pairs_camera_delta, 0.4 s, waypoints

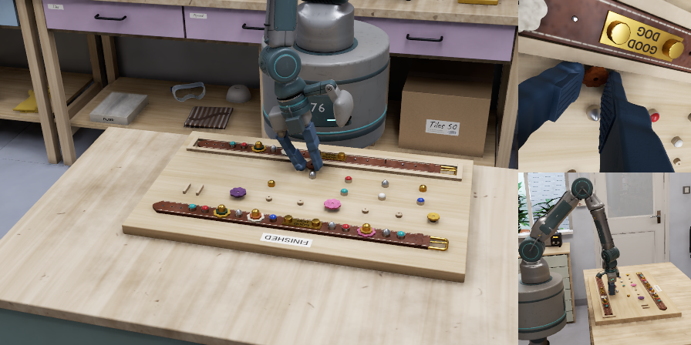R 125 -20 1673, 33 85 41, 91 -16 -39, 21. Camera 888, -3 -86 -51

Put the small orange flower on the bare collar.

position x=-1 y=-29 z=-15 rotation rx=-0.5 ry=-1.2 rz=-0.7 grip=-2
